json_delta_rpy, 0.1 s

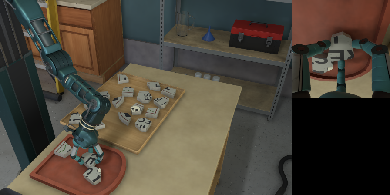R 503 -226 38, 0 0 -100, 52 86 0, 52, tips 0 -35 152, 30 17 152, -30 17 152. Base. Camera 1062 -829 899, -36 72 -59, 90 44 -2

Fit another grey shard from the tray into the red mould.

{"arm": {"position": {"x": 0.6, "y": 0.6, "z": -1.1}, "grip": 0.25}}
